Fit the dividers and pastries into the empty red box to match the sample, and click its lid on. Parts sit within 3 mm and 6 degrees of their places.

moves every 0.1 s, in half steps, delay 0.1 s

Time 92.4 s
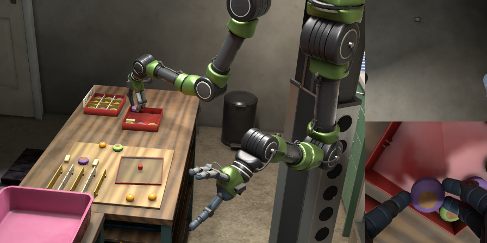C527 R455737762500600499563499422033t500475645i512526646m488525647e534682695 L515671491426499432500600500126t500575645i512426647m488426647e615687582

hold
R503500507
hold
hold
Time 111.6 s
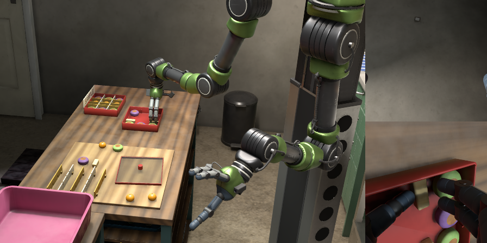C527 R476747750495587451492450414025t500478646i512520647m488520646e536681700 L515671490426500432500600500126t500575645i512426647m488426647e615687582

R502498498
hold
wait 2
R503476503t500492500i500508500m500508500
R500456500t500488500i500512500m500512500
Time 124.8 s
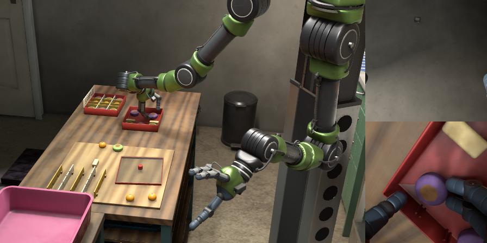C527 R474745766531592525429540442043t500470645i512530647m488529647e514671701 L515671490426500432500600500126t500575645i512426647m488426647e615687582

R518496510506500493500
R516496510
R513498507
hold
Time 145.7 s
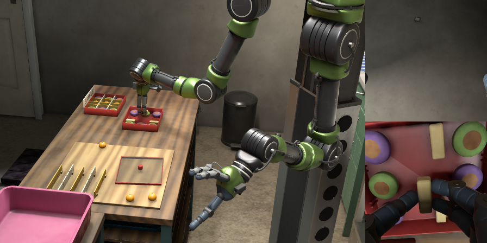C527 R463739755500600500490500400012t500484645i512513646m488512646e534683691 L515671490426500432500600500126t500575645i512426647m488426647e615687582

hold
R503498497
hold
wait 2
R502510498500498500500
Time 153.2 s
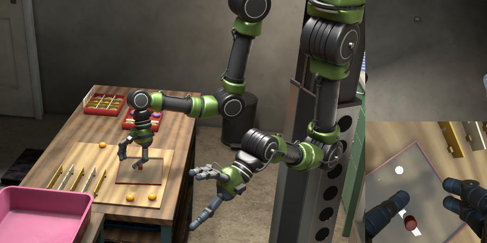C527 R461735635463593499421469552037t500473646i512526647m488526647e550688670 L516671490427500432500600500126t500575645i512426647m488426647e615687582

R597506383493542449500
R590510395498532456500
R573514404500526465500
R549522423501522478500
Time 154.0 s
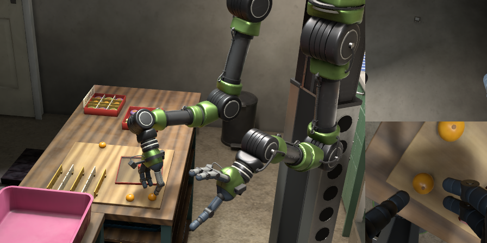C527 R483741603500600501441499581037t500473646i512526647m488526647e545687663 L516671490427500432500600500126t500575645i512426647m488426647e615687582

hold
hold
hold
hold
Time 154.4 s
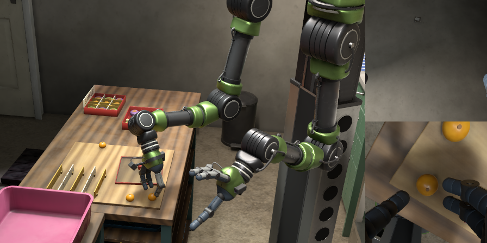C527 R483741602500600500442500581037t500473646i512526647m488526647e545687663 L516671490426500432500600500126t500575645i512426647m488426647e615687582

hold
R499500504
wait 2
R502498500
R502498500
hold
R502502500
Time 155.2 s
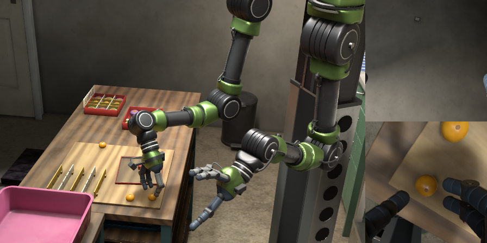C527 R483741602500600500442500581037t500473646i512526647m488526647e545687663 L516671490426500432500600500126t500575645i512426647m488426647e615687582

R502506500
R502510500
R502512500
R502514500
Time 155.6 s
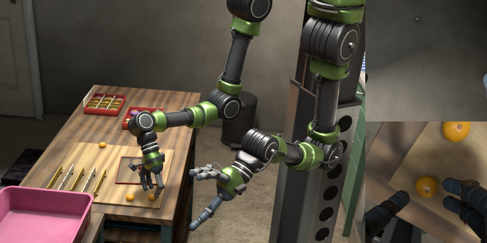C527 R483742602500600500442500581037t500473646i512526647m488526647e545687663 L516671490426500432500600500126t500575645i512426647m488426647e615687582

R502514500
R502514502
R502512502
R500512502
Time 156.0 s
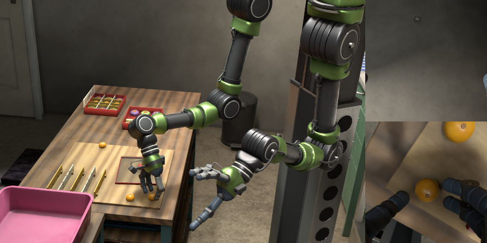C527 R483745602500600500442500581037t500473646i512526647m488526647e545687663 L516671490426500432500600500126t500575645i512426647m488426647e615687582

R500512500
R500512500
R502508500
hold
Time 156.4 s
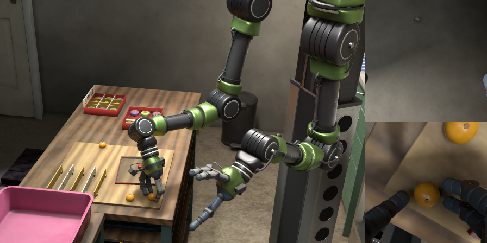C527 R483747602500600500442500581037t500473646i512526647m488526647e545687663 L516671490426500432500600500126t500575645i512426647m488426647e615687582

hold
Rt500501500i500499500m500498500
Rt500505500i500495500m500494500
hold
Rt500505500i500495500m500494500
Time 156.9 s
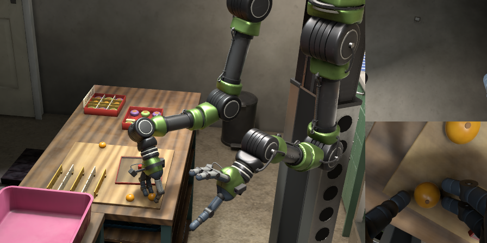C527 R483747602500600500442500581032t500475646i512524647m488523647e545687663 L516671490426500432500600500126t500575645i512426647m488426647e615687582

Rt500505500i500495500m500494500
Rt500505500i500495500m500494500
Rt500500499i500495500m500499500
Rt500502499i500499500m500497499
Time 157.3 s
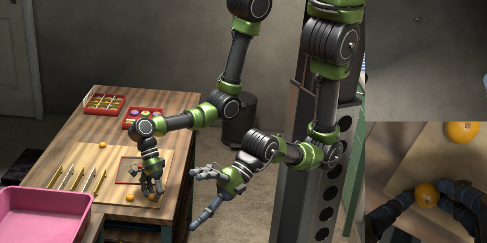C527 R483747602500600500442500581023t500479646i512519647m488519648e545687663 L516671490426500432500600500126t500575645i512426647m488426647e615687582

Rt500505498i500498499m500496498
R502484502i500499499
R501462504500502500500
R498444528500510500500t500504499
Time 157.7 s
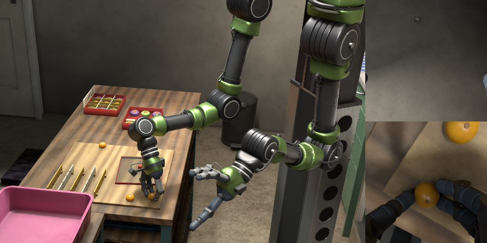C527 R483746602500600500442500581022t500479645i512519647m488518647e545687663 L516671490426500432500600500126t500575645i512426647m488426647e615687582

R493440564500520500500i500498499
R490452606500532500500
R487468635500542500500
R486482649500552500500
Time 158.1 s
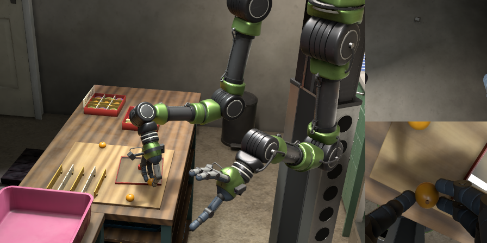C527 R481737614500600500453500588021t500480645i512519646m488518647e549688667 L516671490426500432499600500126t500575645i512426647m488426647e615687582

R487492655502558500500
R486498657502564500500
R484500657502568500500
R484500657502572500500
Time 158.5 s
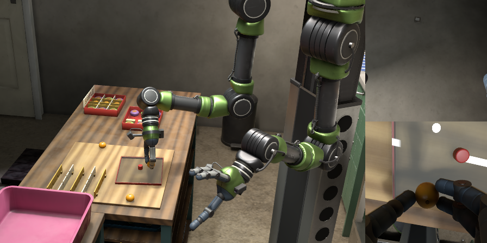C527 R479736637500600499481501598021t500480645i512519646m488518647e560689673 L516671490426499432499600500126t500575645i512426647m488426647e615687582

R484500657502574500500
R486500657502576500500
R484500657502578500500
R484500657502580498500
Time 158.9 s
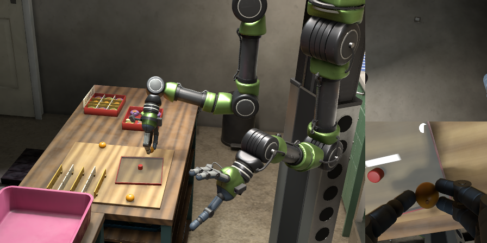C527 R476735667500600499529501596021t500480645i512519646m488518647e566689673 L516671490426500432500600500126t500575645i512426647m488426647e615687582

R484500658504580499500
R484500658504580501500
R486500659504580501500
R484500658502578500500
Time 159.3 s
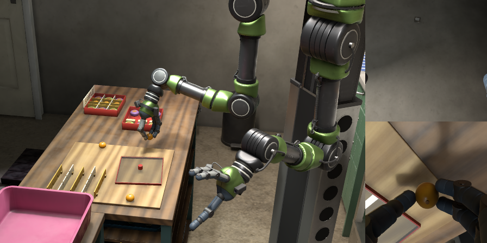C527 R474736693501600499569500572021t500480645i512519646m488518647e565689672 L516671490426500432500600500126t500575645i512426647m488426647e615687582

R484500658502576500500
R484500658502572500500
R484500658504568501500
R484500657504564501500
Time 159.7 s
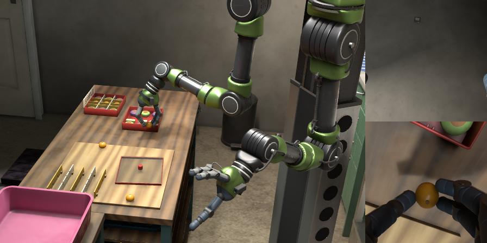C527 R472736720500600499593500536021t500480645i512519646m488518647e558689675 L516671490426500432500600500126t500575645i512426647m488426647e615687582

R485500655504558499500
R486502642502550500500
R487504628502540500500
R490510604502530500500
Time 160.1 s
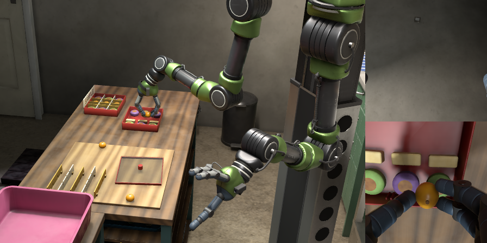C527 R469736745500600499600500503021t500480645i512519646m488518647e549687685 L515671490426500432500600500126t500575645i512426647m488426647e615687582

R492514578502522500500
R497514551502514500500
hold
hold
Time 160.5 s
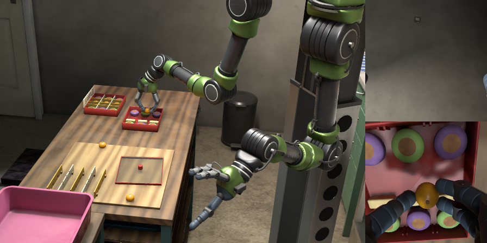C527 R468739758500600499600500491021t500480645i512519646m488518647e544685693 L515671491426500432500600500126t500575645i512426647m488426647e615687582

hold
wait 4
R502496498
hold
hold
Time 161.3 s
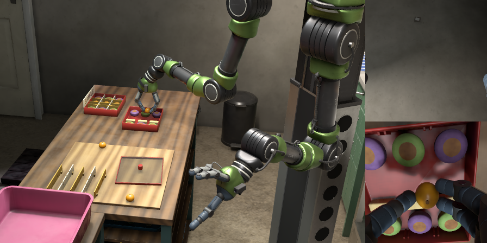C527 R468739759500600500600500490021t500480645i512519646m488518647e543685693 L515671490426500432500600500126t500575645i512426647m488426647e615687582

R502498498
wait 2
R502510500
R502522500
R502532500
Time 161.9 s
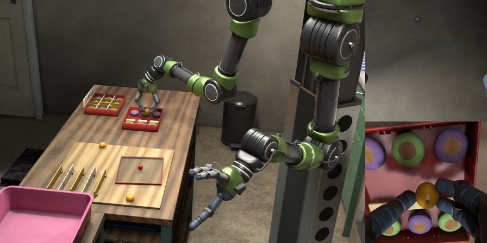C527 R468740759500600500600500490021t500480645i512519646m488518647e543685693 L515671490426500432500600500126t500575645i512426647m488426647e615687582

R502538500
R502536500
R502530498
R502520498
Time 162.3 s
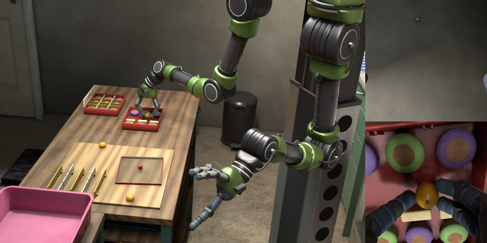C527 R468746759500600500600500490021t500480645i512519646m488518647e543685694 L515671490426500432500600500126t500575645i512426647m488426647e615687582

R502512498
R502506500
R502502500
hold
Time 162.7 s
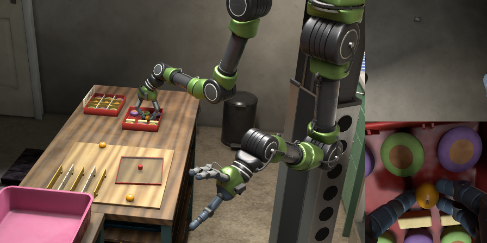C527 R468749759500600500600500490021t500480645i512519646m488518647e543685694 L515671490426500432500600500126t500575645i512426647m488426647e615687582

hold
Rt500502500m500498500
Rt500501500i500499500m500499500
Rt500499500i500501500m500501500
Rt500498500i500502500m500502500
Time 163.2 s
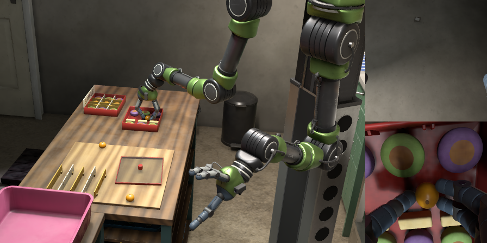C527 R468749759500600500600500490022t500480645i512519646m488518647e543684694 L515671490426500432500600500126t500575645i512426647m488426647e615687582

Rt500496500i500504500m500504500
Rt500495500i500505500m500505500
Rt500490500i500511500m500512500
Rt500491500
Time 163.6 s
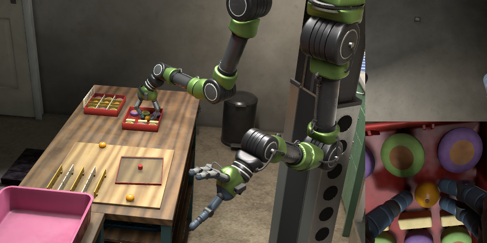C527 R468749759500600500600500490031t500475645i512523646m488523647e543684694 L515671490426500432500600500126t500575645i512426647m488426647e615687582

hold
hold
R502498498500500498500i500502500
R500494500499500485500
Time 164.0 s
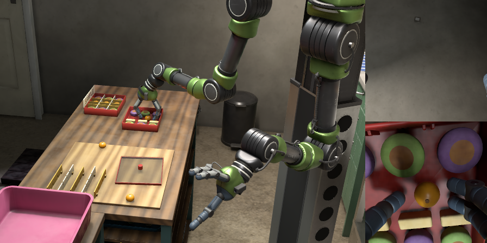C527 R468749759500600500600500490047t500468645i512531646m488532647e543684694 L515671490426500432500600500126t500575645i512426647m488426647e615687582

R496490499498500471500
R494486501497500458500
R496486499496500454500
R498484500497500452500
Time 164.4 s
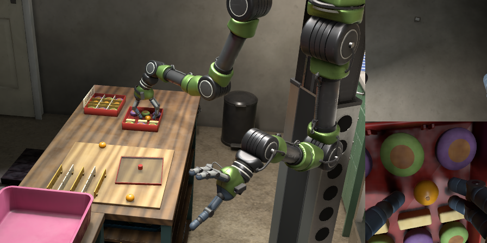C527 R467748759517598498598483490048t500467645i512532646m488532647e538682697 L516671490426500432500600500126t500575645i512426647m488426647e615687582

R500484498496500454500
R506484499496500454500
R511486498496500454500
R517486498497500452500
